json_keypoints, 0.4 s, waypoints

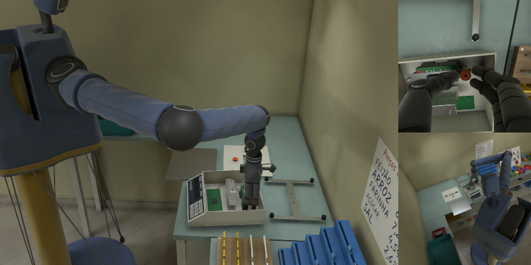R 627 -598 90, 1 0 -100, -55 -83 0, 24, tips 0 -24 176, 15 23 178, -15 23 178. Base. Camera -79 -1553 1048, 39 78 -49, 89 -45 -1
{"arm": {"points": [626.2, -598.3, 209.9, 639.3, -579.8, 90.0, 614.7, -616.7, 89.8], "thumb": [0.0, -23.9, 176.1], "index": [15.2, 23.2, 178.2], "middle": [-15.2, 22.7, 178.3]}, "base": [0.0, 0.0, 0.000]}

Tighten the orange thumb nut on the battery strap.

{"arm": {"points": [624.4, -597.6, 207.2, 621.5, -576.3, 87.2, 629.1, -619.0, 87.2], "thumb": [0.0, -23.2, 176.0], "index": [15.2, 23.1, 178.3], "middle": [-15.2, 21.2, 177.6]}, "base": [-0.1, -0.1, -0.001]}
